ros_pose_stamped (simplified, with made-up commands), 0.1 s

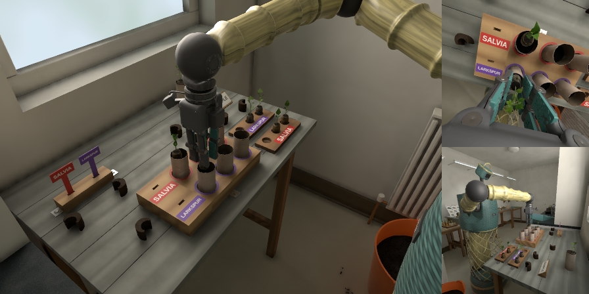R 632 34 997, 0 0 -100, 5 -100 0, 21. Camera 258 434 1451, 49 -61 -62, -78 -62 0
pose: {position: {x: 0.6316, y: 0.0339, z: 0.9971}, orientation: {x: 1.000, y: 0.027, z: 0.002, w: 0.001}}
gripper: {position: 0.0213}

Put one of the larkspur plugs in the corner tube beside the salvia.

pose: {position: {x: 0.6316, y: 0.0340, z: 0.9855}, orientation: {x: 1.000, y: 0.027, z: 0.002, w: 0.001}}
gripper: {position: 0.0196}
